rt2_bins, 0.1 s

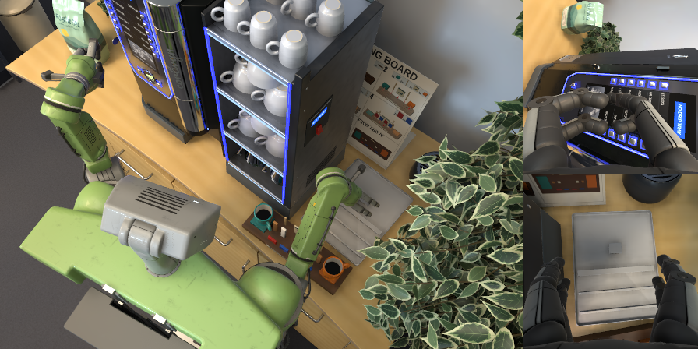R 562 -235 125, 44 -20 -88, -29 -95 7, 126, tips 18 -74 146, 18 75 146, -18 74 147, -18 -74 147. L 419 494 519, 80 43 -41, 40 11 91, 0, tips 0 0 147, 18 -11 108, -18 -11 108, -18 11 108. Base. Camera -109 -300 1493, 39 23 -89, 48 -88 -2

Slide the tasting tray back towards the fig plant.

0 131 130 122 130 142 129 0 128 128 128 128 128 128 128 128 128 128 128 128 128 128 128 128 128 128 255 128 128 128 128 128 128 128 128 128 128 128 128 128 128 128
